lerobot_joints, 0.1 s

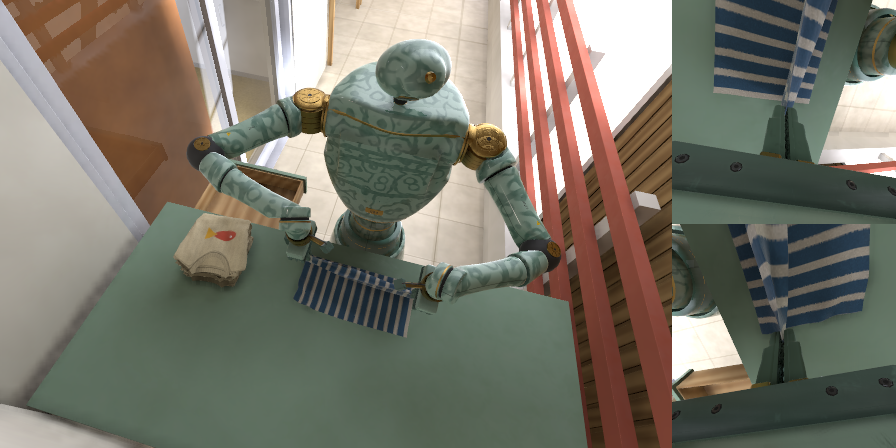R joints 97 47 -100 122 118 -92 15, 387 -158 898, -11 10 -99, 99 -3 -12, 3. L joints 76 41 -67 105 -133 127 107, 431 165 922, -27 -14 -95, -96 4 27, 2. Torso joints 286. Base. Camera 886 12 1811, -57 -11 -82, -25 97 5
{"right_j1.pos": 97.4, "right_j2.pos": 46.6, "right_j3.pos": -99.7, "right_j4.pos": 122.2, "right_j5.pos": 118.2, "right_j6.pos": -92.2, "right_j7.pos": 14.6, "right_grip.pos": 3, "left_j1.pos": 75.8, "left_j2.pos": 40.5, "left_j3.pos": -66.9, "left_j4.pos": 104.7, "left_j5.pos": -132.5, "left_j6.pos": 126.8, "left_j7.pos": 106.7, "left_grip.pos": 2, "t1.pos": 286.0, "forward.pos": 0.0, "left.pos": 0.0, "turn_left.pos": 0.0}

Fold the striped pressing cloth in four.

{"right_j1.pos": 95.8, "right_j2.pos": 46.6, "right_j3.pos": -99.3, "right_j4.pos": 121.0, "right_j5.pos": 114.9, "right_j6.pos": -90.8, "right_j7.pos": 13.1, "right_grip.pos": 0, "left_j1.pos": 75.6, "left_j2.pos": 38.9, "left_j3.pos": -68.3, "left_j4.pos": 99.8, "left_j5.pos": -132.7, "left_j6.pos": 125.5, "left_j7.pos": 104.1, "left_grip.pos": 2, "t1.pos": 286.0, "forward.pos": 0.0, "left.pos": 0.1, "turn_left.pos": 0.0}
